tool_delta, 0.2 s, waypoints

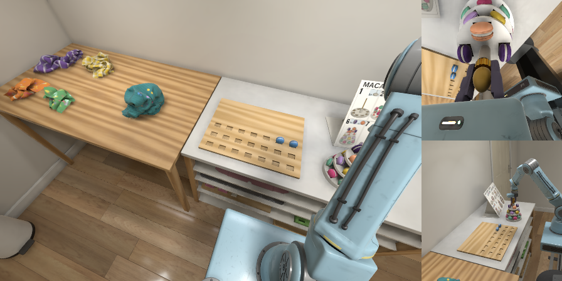R 573 525 310, 1 100 -1, 35 -1 -94, 26. Base. Camera 713, 0 82 57, 100 0 0

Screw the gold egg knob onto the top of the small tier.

R500500501499500500511 B500500500
